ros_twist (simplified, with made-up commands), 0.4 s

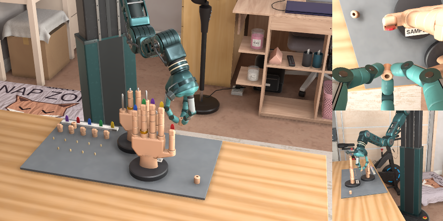R 626 -100 1024, 1 0 -100, -99 -14 -1, 12, tips 0 -15 151, 12 7 151, -12 7 151. Base. Camera 1778 -823 1792, -76 44 -48, 50 87 1

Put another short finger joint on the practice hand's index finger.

twist: {linear: {x: -0.187, y: -0.062, z: 0.130}, angular: {x: -0.01, y: 0.00, z: 0.48}}
gripper: {position: 0.000}
thumb: {thumb_x: 0.000, thumb_y: 0.000, thumb_z: 0.000}
index: {index_x: 0.000, index_y: 0.000, index_z: 0.000}
middle: {middle_x: 0.000, middle_y: -0.002, middle_z: 0.000}
cmd_vel: {linear: {x: 0.000, y: 0.000}, angular: {z: 0.000}}
